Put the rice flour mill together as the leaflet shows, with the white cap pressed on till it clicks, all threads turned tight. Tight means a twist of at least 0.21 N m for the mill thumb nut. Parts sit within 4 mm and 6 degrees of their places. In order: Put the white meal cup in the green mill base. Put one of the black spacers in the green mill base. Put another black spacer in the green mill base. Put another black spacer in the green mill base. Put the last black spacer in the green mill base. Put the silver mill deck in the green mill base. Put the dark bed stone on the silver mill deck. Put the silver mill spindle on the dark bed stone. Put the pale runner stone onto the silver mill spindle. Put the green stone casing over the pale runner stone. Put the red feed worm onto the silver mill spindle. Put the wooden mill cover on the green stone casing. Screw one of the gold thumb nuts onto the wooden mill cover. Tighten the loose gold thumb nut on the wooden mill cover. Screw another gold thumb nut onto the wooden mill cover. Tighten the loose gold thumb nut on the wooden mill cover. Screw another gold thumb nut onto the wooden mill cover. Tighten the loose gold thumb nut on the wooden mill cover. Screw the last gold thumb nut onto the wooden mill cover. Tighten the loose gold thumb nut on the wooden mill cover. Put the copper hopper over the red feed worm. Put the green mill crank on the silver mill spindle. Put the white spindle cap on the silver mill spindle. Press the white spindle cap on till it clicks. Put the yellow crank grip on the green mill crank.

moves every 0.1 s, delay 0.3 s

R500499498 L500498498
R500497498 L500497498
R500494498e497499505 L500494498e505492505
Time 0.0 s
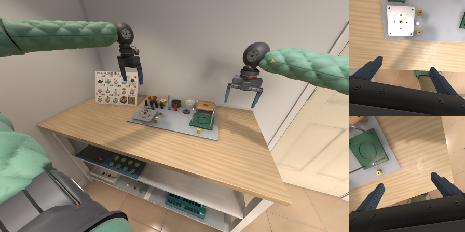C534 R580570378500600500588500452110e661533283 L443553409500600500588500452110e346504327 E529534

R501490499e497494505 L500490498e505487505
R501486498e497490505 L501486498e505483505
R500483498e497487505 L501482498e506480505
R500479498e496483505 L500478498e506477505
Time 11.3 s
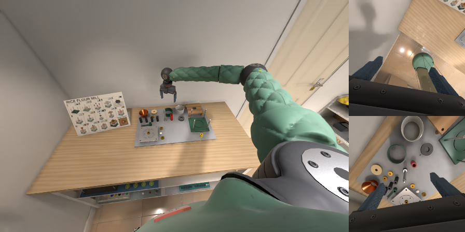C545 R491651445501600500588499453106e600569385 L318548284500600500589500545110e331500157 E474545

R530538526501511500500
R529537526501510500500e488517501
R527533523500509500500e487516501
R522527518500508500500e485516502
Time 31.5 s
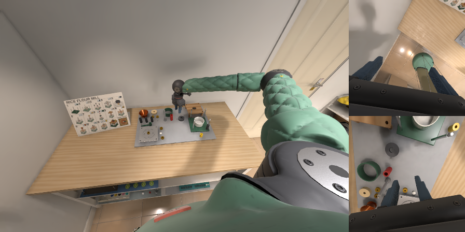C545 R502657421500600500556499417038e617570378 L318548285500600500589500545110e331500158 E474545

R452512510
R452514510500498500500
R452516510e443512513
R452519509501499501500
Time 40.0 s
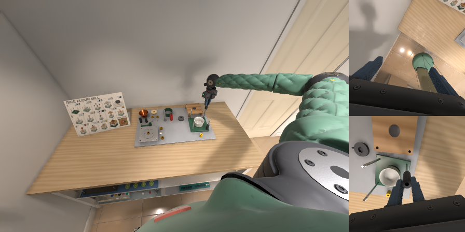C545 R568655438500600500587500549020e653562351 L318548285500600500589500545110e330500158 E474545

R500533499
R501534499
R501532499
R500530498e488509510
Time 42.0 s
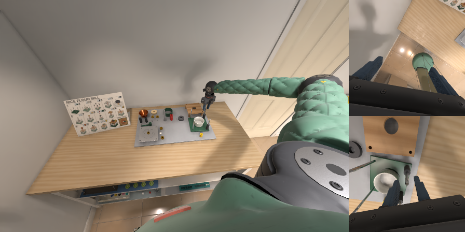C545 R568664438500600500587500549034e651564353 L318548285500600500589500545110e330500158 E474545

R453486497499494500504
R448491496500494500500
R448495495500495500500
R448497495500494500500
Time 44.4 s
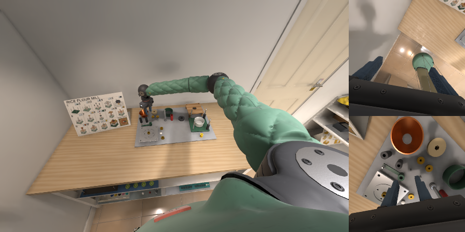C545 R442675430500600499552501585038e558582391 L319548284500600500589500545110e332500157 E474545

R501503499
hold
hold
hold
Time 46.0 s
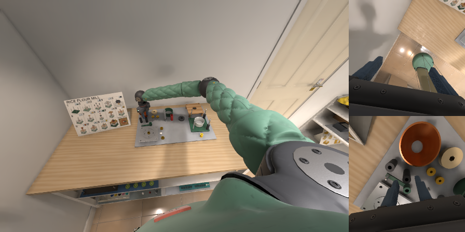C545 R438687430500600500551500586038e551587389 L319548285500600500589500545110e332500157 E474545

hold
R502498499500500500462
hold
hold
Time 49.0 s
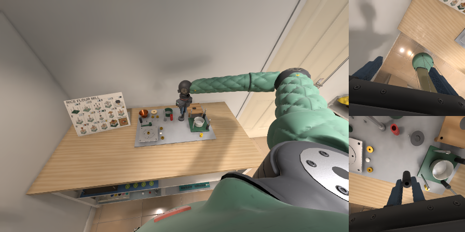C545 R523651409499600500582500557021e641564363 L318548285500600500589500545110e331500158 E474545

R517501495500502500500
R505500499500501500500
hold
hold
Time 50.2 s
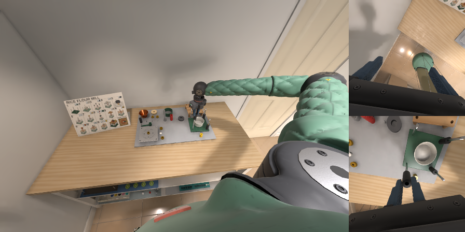C545 R540652405500600500587500549021e651562354 L318548285500600500589500545110e330500159 E474545

R501507499
R501506499
R501503499
hold
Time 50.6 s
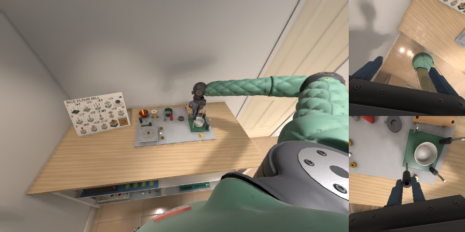C545 R540653405500600500587500549021e650563354 L318548285500600500589500545110e330500158 E474545

hold
hold
hold
hold
R500499500
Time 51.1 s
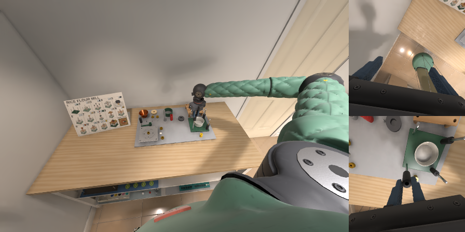C545 R540655405500600500587500549021e650563354 L318548285500600500589500545110e330500158 E474545

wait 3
R501512500
R500525500e489506510
R500532499e488507511
R501533499
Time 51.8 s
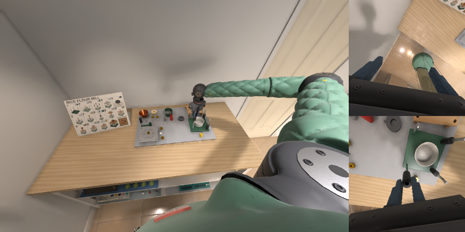C545 R540656406500600500587500549021e649564355 L318548285500600500589500545110e330500158 E474545

R501535499
R501534499
R501532499
R501526499
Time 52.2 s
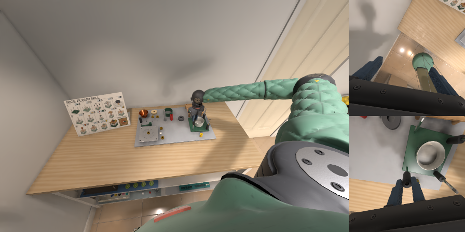C545 R539670406500600500587500549021e646567358 L318548285500600500589500545110e330500159 E474545

R501518498
R501509499500500500514
hold
R501500499
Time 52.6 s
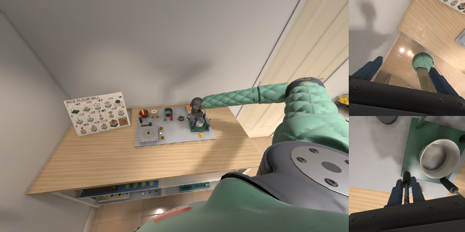C545 R539684405500600500587500549020e643572359 L318548285500600500589500545110e331500158 E474545

hold
R500497499
R500486499
R501473499
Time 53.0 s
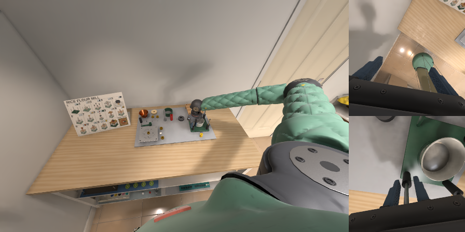C545 R540685406500600500587500549034e643572360 L318548285500600500589500545110e331500158 E474545

R501466499
R501464499e503488499
R501464499
R498466501
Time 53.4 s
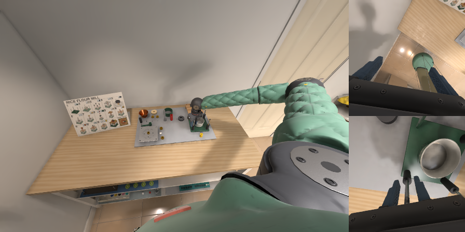C545 R540678405500600500587500549034e646569358 L318548285500600500589500545110e330500158 E474545

R486472503
R473479505500500500504
R460490508
R452499510
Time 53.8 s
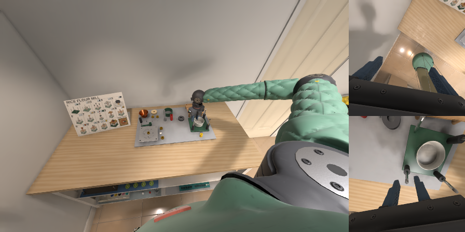C545 R538663406500600500587500549034e646565358 L318548285500600500589500545110e330500159 E474545

R449504510e454508534
R450506510e452508532
R450506509e450509530
R451508508
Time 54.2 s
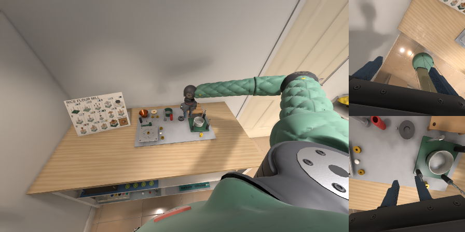C545 R520660410500600500587500549038e631568369 L318548285500600500589500545110e330500159 E474545

R452509509
R452509509
R451509510
R451510510
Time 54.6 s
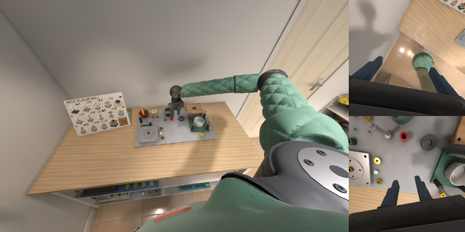C545 R498664414500600500587500549038e612572380 L318548285500600500589500545110e331500158 E474545

R452511510
R452511510
R452510510e443511511
R452510509e441510509
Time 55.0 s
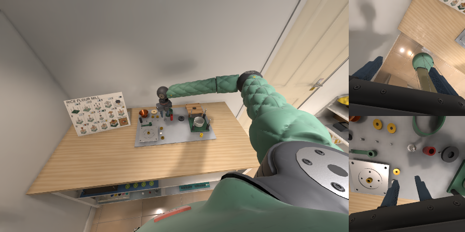C545 R476669418500600499587500549038e591577387 L318548285500600500589500545110e331500158 E474545

R453510509
R452512510
R452512510
R453511510
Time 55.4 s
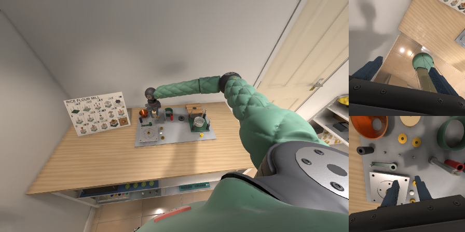C545 R454674422500600499587500549038e568581390 L319548284500600500589500545110e332500157 E474545

R459510509
R465509506
R481504503
hold
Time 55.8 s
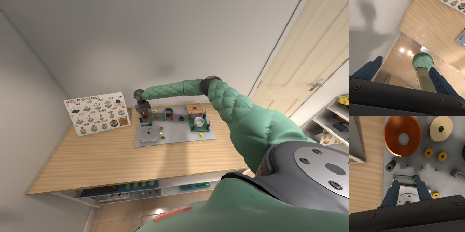C545 R433680427500600499587500549038e547586389 L319548284500600500589500545110e332500157 E474545

hold
hold
hold
hold
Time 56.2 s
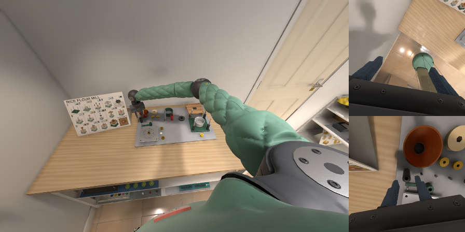C545 R426682428500600500587500549038e542587389 L320548284500600500589500545110e333500157 E474545

R499510499
R499519499
R500517499
R502508500
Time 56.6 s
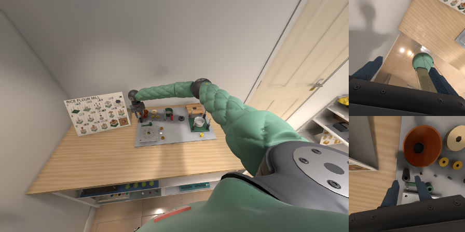C545 R426682428500600500587500549038e540588388 L319548285500600500589500545110e332500157 E474545

hold
hold
R502498500
R501499500500500500462
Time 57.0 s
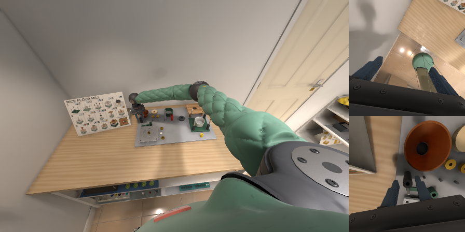C545 R426689428500600500587500549038e539591387 L319548284500600500589500545110e333500157 E474545

hold
hold
hold
R502497499
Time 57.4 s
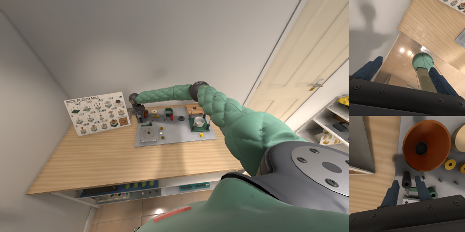C545 R425689428500600500587500549033e539591387 L319548284500600500589500545110e332500157 E474545

R502490499
R502481499
R506470500
R512462500
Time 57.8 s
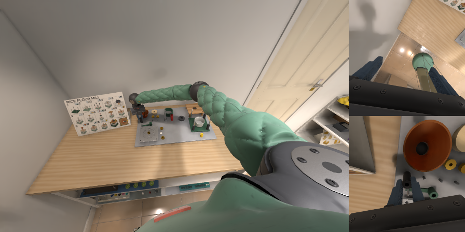C545 R426689428500600500587500549020e540590388 L319548285500600500589500545110e332500157 E474545

R522457501
R533460501
R540465502
R544471502
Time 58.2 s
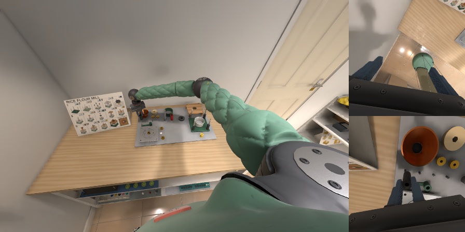C545 R429675428500600500587500549020e548582390 L319548284500600500589500545110e332500157 E474545

R547475503
R548478502
R550480502
R551482502e538490495
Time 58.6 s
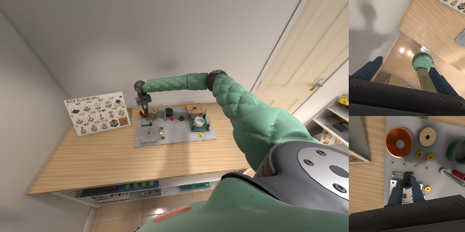C545 R446661430499600500587500549020e567575392 L319548284500600500589500545110e332500157 E474545

R551485503e536489494
R551487503
R551488503
R553489503
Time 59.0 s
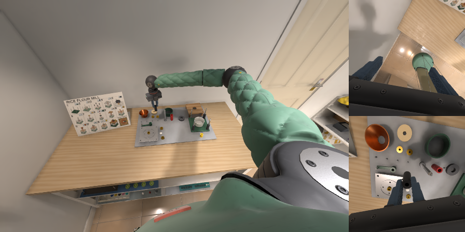C545 R467653431500600500587500549020e588569389 L319548284500600500589500545110e332500157 E474545

R554491502
R554492503
R552494503
R553495502e532495484
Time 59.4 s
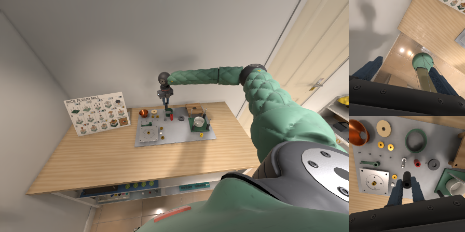C545 R490649433500600500587500549020e607566383 L319548284500600500589500545110e331500157 E474545

R554497502e530494484
R553499503
R552503503
R549505502
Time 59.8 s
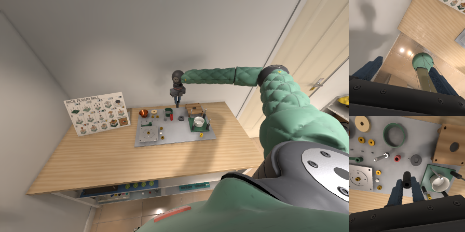C545 R512647434500600500587500549020e624563374 L318548285500600500589500545110e331501157 E474545

R537510501
R523511501
R510507501
hold
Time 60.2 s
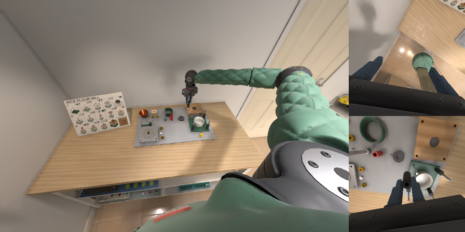C545 R533649436500600500587500549020e636563366 L318548285500600500589500545110e330500158 E474545

hold
R500498498
hold
hold
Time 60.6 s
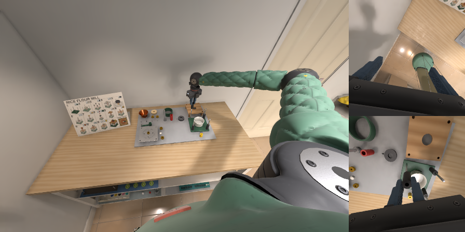C545 R537652436500600500587500549020e637564365 L318548285500600500589500545110e330500158 E474545

hold
R501498498
hold
hold
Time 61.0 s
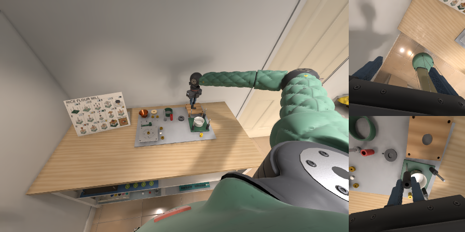C545 R537651436500600500587500549020e638564365 L318548285500600500589500545110e331500158 E474545

hold
R500502500
R499506500
R500507499501499500500
R501506499
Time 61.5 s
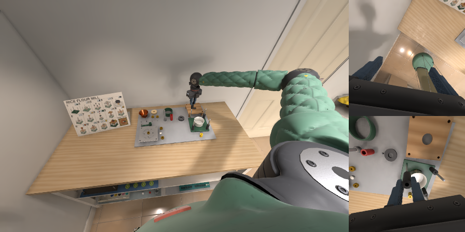C545 R537652436500600500587500549020e638564365 L318548285500600500589500545110e331500158 E474545

R501503499500500500500
hold
R500498499
hold
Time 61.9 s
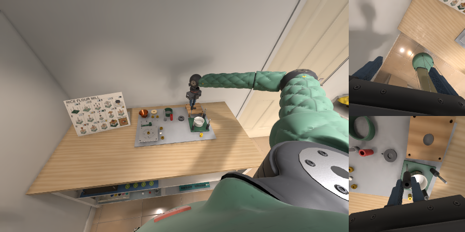C545 R537655436500600500587500550020e637565365 L318548285500600500589500545110e331500158 E474545

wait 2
R501512499
R501525500e488508508
R501533499e486511509
R501534499e487512508
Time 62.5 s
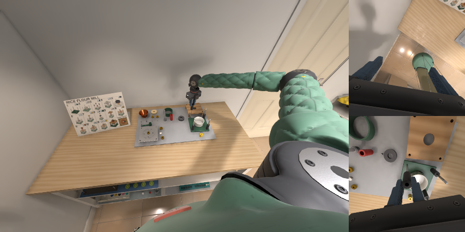C545 R537655436500600500587500550020e637565366 L318548285500600500589500545110e331500158 E474545

R501535499
R501533499
R501531499
R501527499
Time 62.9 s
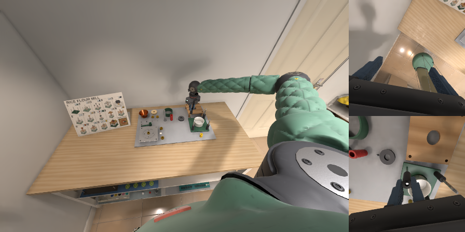C545 R537671436500600500587500550020e633570368 L318548285500600500589500545110e330500158 E474545

R501517499
R501509499500500500514
hold
R501499499
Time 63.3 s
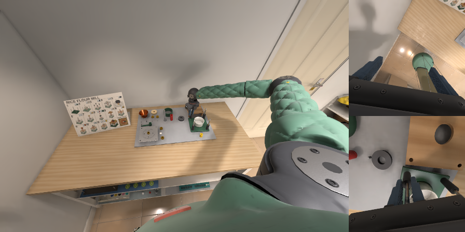C545 R537684436500600500587500550020e630575369 L318548285500600500589500545110e331500158 E474545

hold
R501497499
R501485499
R500472500
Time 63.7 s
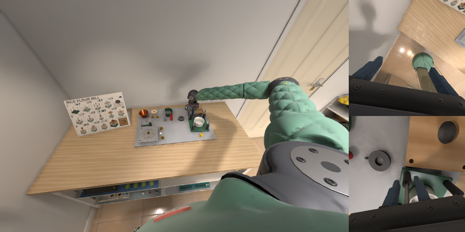C545 R537686436500600500587500550034e630575369 L318548285500600500589500545110e331500158 E474545

R500465499
R501464498e503487500
R500463499e503487500
R497465498e499491502
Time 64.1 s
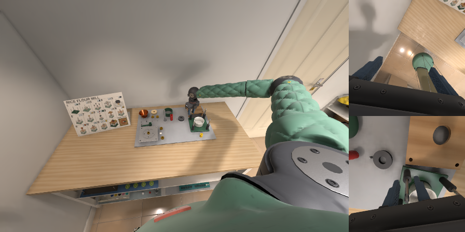C545 R537676436500600500587500550034e633572367 L318548285500600500589500545110e331500158 E474545

R482472490500500500500e491496507
R465481483500500500506e481497514
R455492478
R452501477
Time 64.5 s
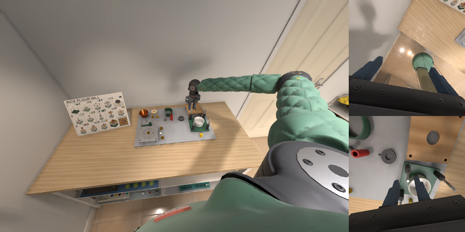C545 R534662435500600500587500550034e634567367 L318548285500600500589500545110e330500158 E474545

R452507476
R453509477
R454510477
R454511476e461509519
